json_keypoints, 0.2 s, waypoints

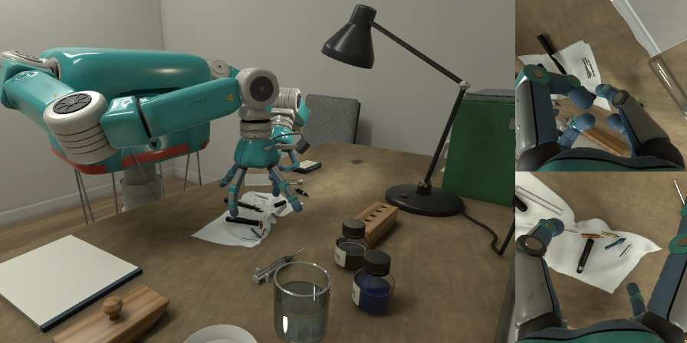R 538 -54 65, 0 0 -100, 0 -100 0, 107, tips 0 -60 123, 96 0 109, 0 61 124, -96 0 109. L 429 129 45, 19 -51 -84, -63 59 -50, 6, tips 0 0 124, 20 0 91, 0 -19 91, -19 0 91. Camera 930 -500 315, -63 72 -31, 75 66 -1
{"right": {"points": [537.6, -54.8, 184.7, 537.9, 9.4, 65.0, 537.6, -117.9, 64.5], "thumb": [0.0, -59.7, 123.4], "index": [95.8, 0.0, 108.7], "middle": [0.0, 61.0, 123.6], "ring": [-96.1, 0.0, 108.7]}, "left": {"points": [407.0, 190.2, 146.0, 421.2, 136.7, 38.7, 437.5, 121.3, 51.7], "thumb": [0.0, 0.1, 123.5], "index": [19.5, 0.0, 90.8], "middle": [0.0, -19.3, 91.0], "ring": [-19.5, 0.0, 90.9]}}

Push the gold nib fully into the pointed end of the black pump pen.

{"right": {"points": [538.5, -55.7, 185.2, 530.7, 0.8, 65.4, 546.1, -111.2, 65.0], "thumb": [0.0, -55.4, 123.5], "index": [96.7, 0.0, 108.2], "middle": [0.0, 50.0, 123.6], "ring": [-96.5, 0.0, 108.6]}, "left": {"points": [407.0, 190.2, 146.0, 421.2, 136.8, 38.7, 437.6, 121.3, 51.8], "thumb": [0.0, 0.0, 123.7], "index": [19.9, 0.0, 90.8], "middle": [0.0, -19.8, 91.4], "ring": [-19.9, 0.0, 90.8]}}
